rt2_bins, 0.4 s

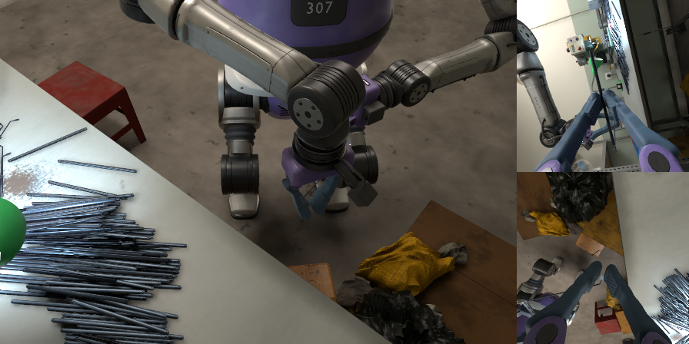R 619 -85 112, 0 0 -100, 29 -96 0, 6. L 441 -51 112, 42 -91 0, 0 0 -100, 3. Camera 1015 -197 669, -64 5 -76, 9 100 0

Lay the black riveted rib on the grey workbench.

0 128 128 128 128 128 128 203 128 128 128 128 128 128 255
